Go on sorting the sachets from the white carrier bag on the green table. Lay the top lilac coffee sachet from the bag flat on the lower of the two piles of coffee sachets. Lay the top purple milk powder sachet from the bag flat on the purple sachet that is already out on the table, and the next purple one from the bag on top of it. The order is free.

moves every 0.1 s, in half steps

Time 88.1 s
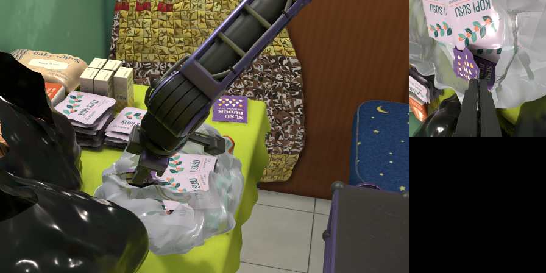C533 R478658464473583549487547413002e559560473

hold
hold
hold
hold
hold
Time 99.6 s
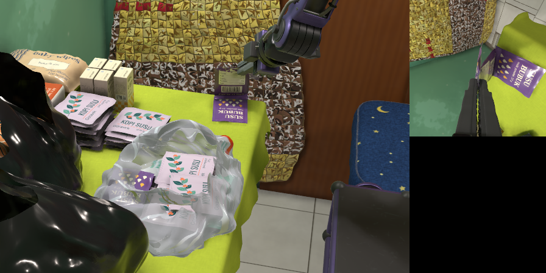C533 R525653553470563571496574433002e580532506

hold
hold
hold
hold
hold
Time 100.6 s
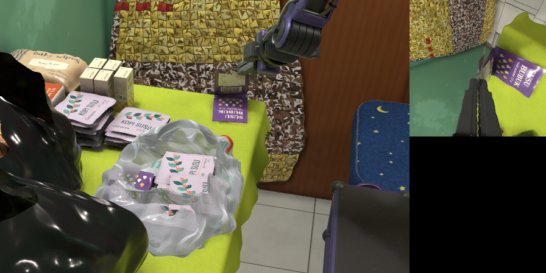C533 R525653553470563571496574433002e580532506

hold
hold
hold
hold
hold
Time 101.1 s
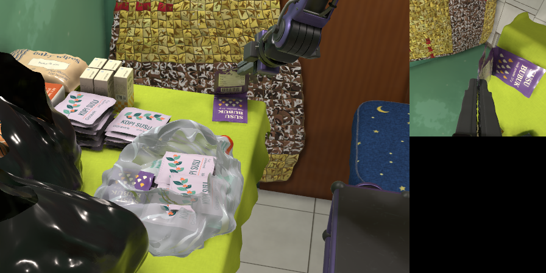C533 R525653553470563571496574433002e580532506

hold
hold
hold
hold
hold
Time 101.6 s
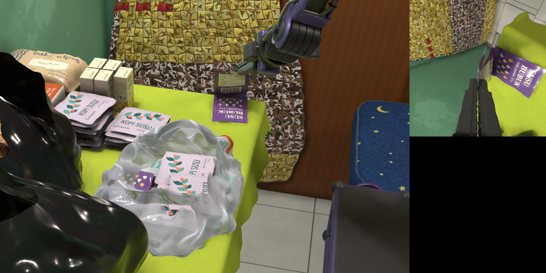C533 R525653553470563571496574433002e580532506

hold
hold
hold
hold
hold
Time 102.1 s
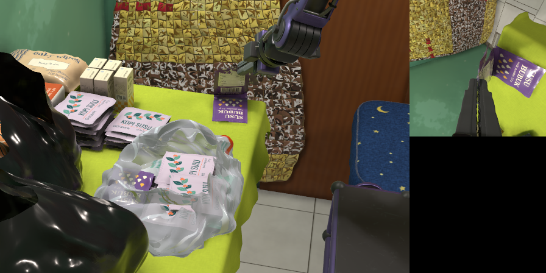C533 R525653553470563571496574433002e580532506

hold
hold
hold
hold
hold
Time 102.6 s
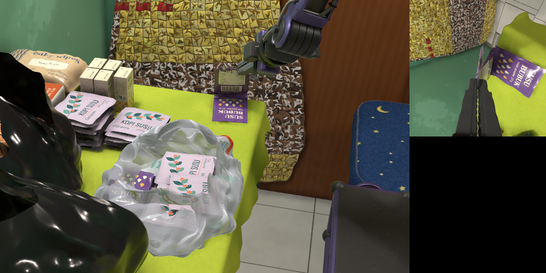C533 R525653553470563571496574433002e580532506

hold
hold
hold
hold
hold
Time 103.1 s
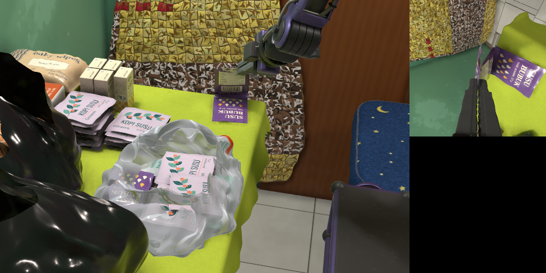C533 R525653553470563571496574433002e580532506

hold
hold
hold
hold
hold
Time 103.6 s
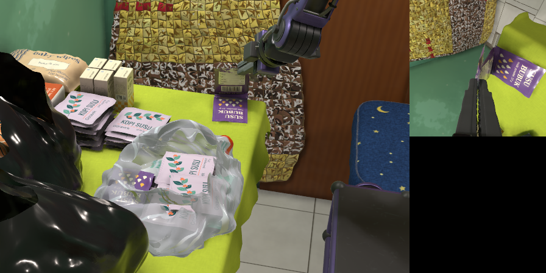C533 R525653553470563571496574433002e580532506

hold
hold
hold
hold
hold
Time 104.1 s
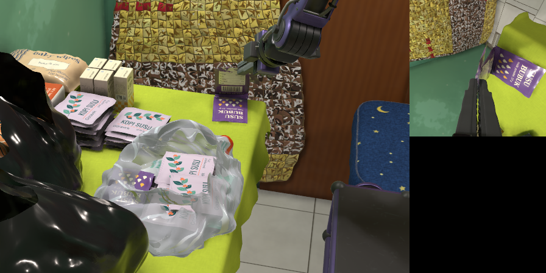C533 R525653553470563571496574433002e580532506

hold
hold
hold
hold
hold
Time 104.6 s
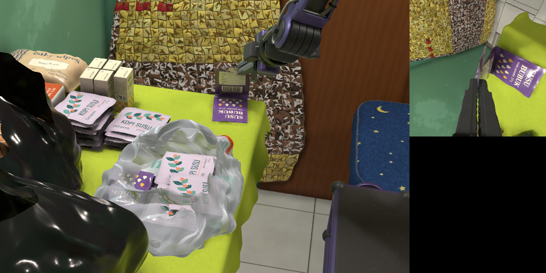C533 R525653553470563571496574433002e580532506

hold
hold
hold
hold
hold
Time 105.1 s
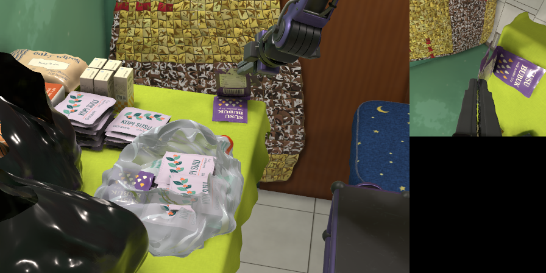C533 R525653553470563571496574433002e580532506

hold
hold
hold
hold
hold
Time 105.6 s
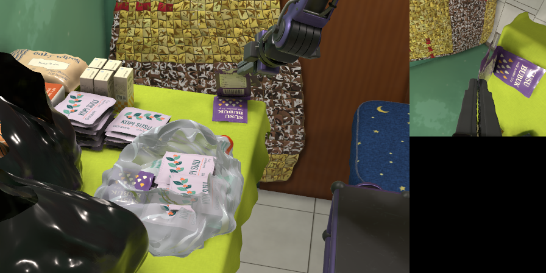C533 R525653553470563571496574433002e580532506

hold
hold
hold
hold
hold
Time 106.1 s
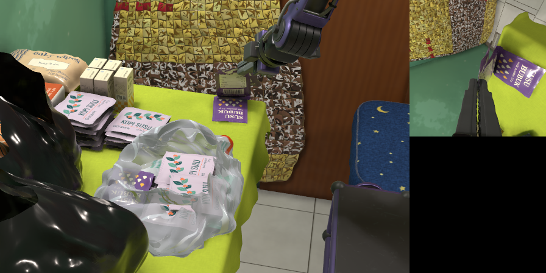C533 R525653553470563571496574433002e580532506

hold
hold
hold
hold
hold
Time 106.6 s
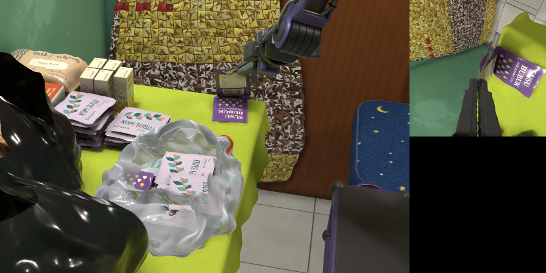C533 R525653553470563571496574433002e580532506

hold
hold
hold
hold
hold
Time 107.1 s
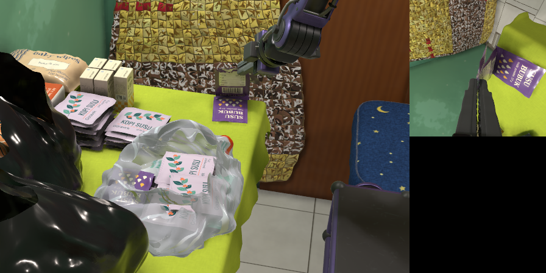C533 R525653553470563571496574433002e580532506

hold
hold
hold
hold
hold
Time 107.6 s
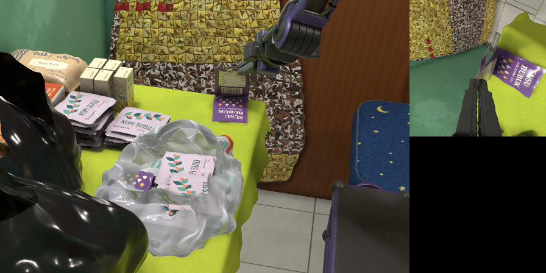C533 R525653553470563571496574433002e580532506

hold
hold
hold
hold
hold
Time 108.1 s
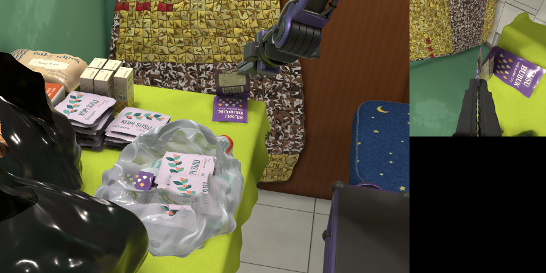C533 R525653553470563571496574433002e580532506

hold
hold
hold
hold
hold
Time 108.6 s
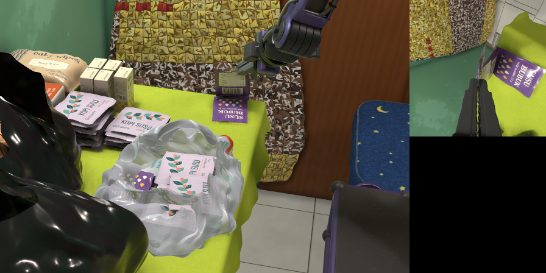C533 R525653553470563571496574433002e580532506

hold
hold
hold
hold
hold
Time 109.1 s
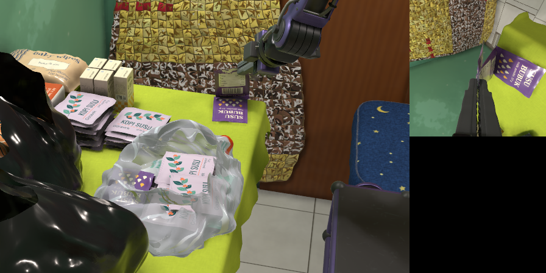C533 R525653553470563571496574433002e580532506

hold
hold
hold
hold
hold
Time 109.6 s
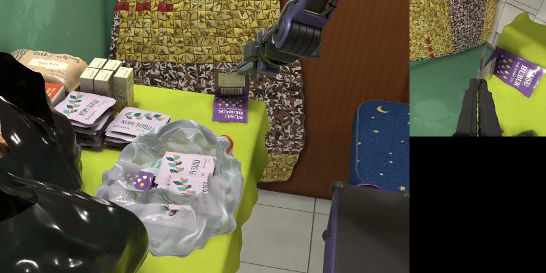C533 R525653553470563571496574433002e580532506

hold
hold
hold
hold
hold
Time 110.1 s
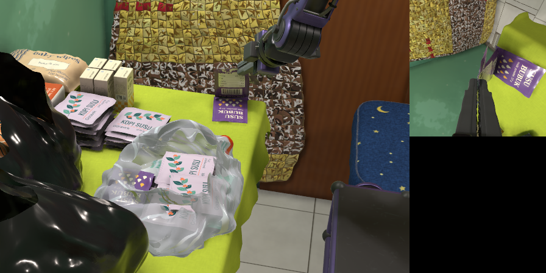C533 R525653553470563571496574433002e580532506

hold
hold
hold
hold
hold
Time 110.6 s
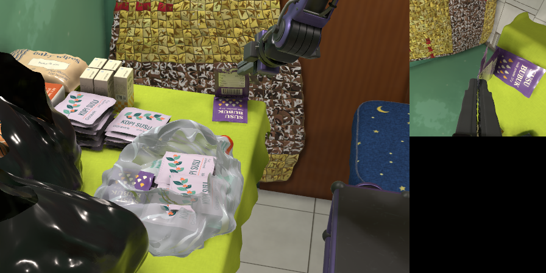C533 R525653553470563571496574433002e580532506

hold
hold
hold
hold
hold
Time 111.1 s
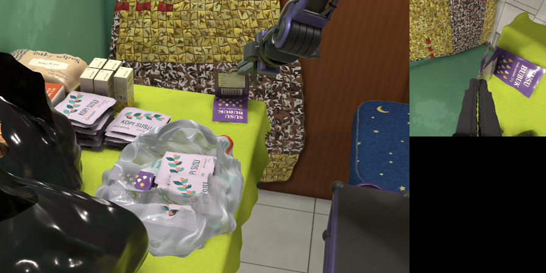C533 R525653553470563571496574433002e580532506

hold
hold
hold
hold
hold
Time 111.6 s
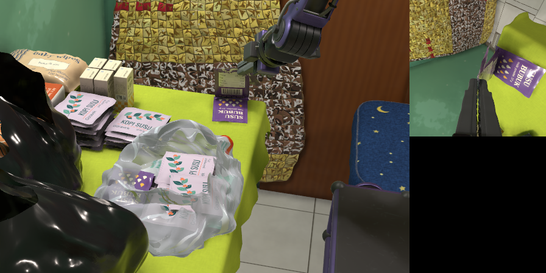C533 R525653553470563571496574433002e580532506

hold
hold
hold
hold
hold
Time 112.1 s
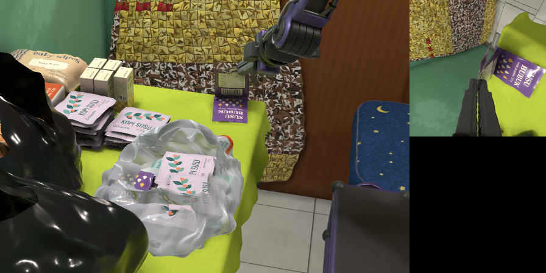C533 R525653553470563571496574433002e580532506

hold
hold
hold
hold
hold
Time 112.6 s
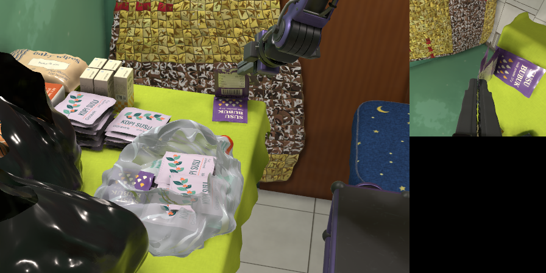C533 R525653553470563571496574433002e580532506

hold
hold
hold
hold
hold
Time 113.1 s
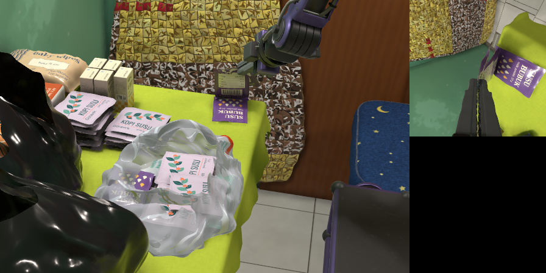C533 R525653553470563571496574433002e580532506

hold
hold
hold
hold
hold
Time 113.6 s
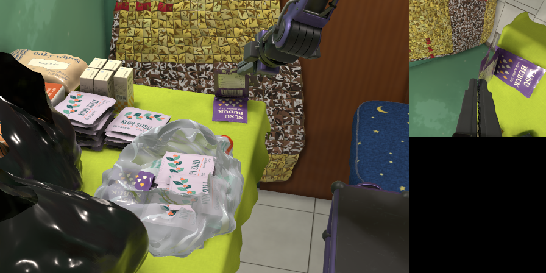C533 R525653553470563571496574433002e580532506

hold
hold
hold
hold
hold
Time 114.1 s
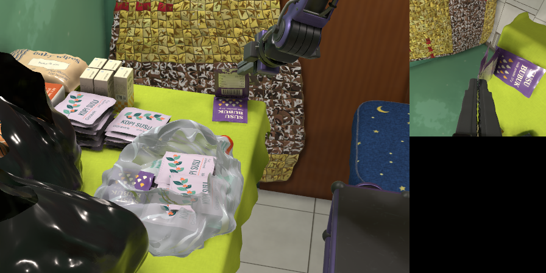C533 R525653553470563571496574433002e580532506

hold
hold
hold
hold
hold
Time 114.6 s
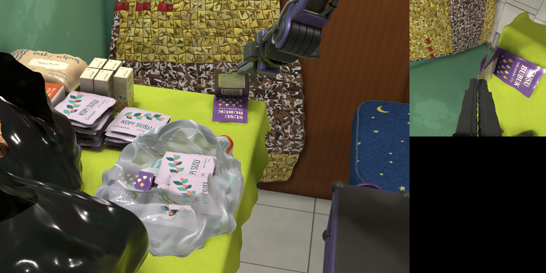C533 R525653553470563571496574433002e580532506

hold
hold
hold
hold
hold
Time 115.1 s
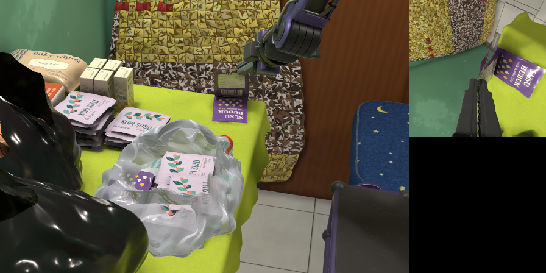C533 R525653553470563571496574433002e580532506

hold
hold
hold
hold
hold
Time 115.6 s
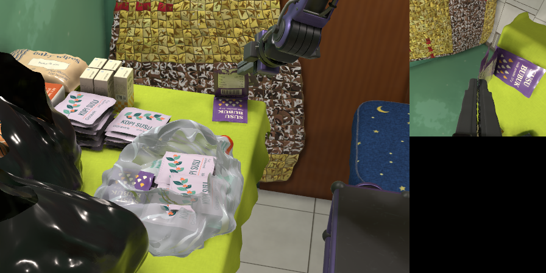C533 R525653553470563571496574433002e580532506

R488500489500478500500
R475502479500456500500
R474502473497448501500
R474502473497448501500
R476502473497448501500
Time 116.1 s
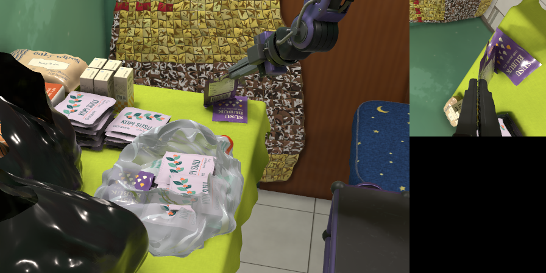C533 R519653548447564556520573435002e584530511

R475504472497448501500
R481504477498458499500e536506571
R488506481498470499500e549520599
R490500485497474501500e566534623
R489498487497474501500e576548629
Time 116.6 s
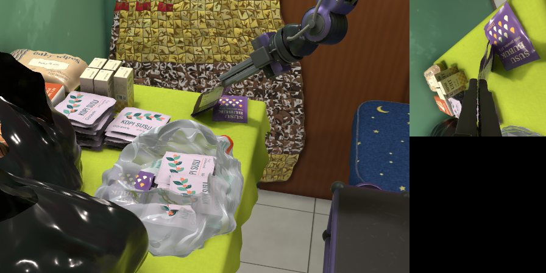C533 R515655542432566532542572445002e595534533

R484498484499468502500e589572634
R481498477498458503500e599590630
R480496475496452502500e591588603
R479498472496448502500e569572569
R480502470496448502500e543552541
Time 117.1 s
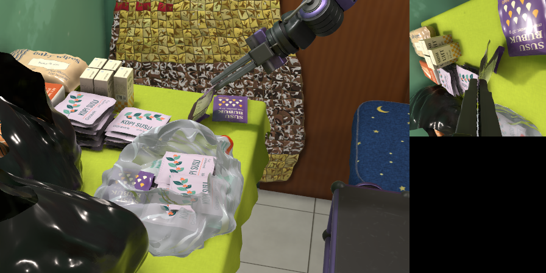C533 R510654535424565503560571463002e617553562

R483502470497448501500e521536524
R484502468497448501500
R484502468497448501500
R491514476497458501500
R500536488
